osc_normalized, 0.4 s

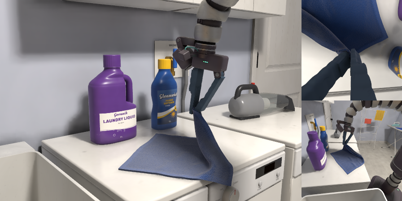R 645 371 962, 8 13 -99, 53 84 15, 4. Camera -272 417 1156, 98 10 -18, 10 -99 -1

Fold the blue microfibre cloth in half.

[0.085, 0.140, -0.081, -0.033, 0.020, -0.220, 1.00]
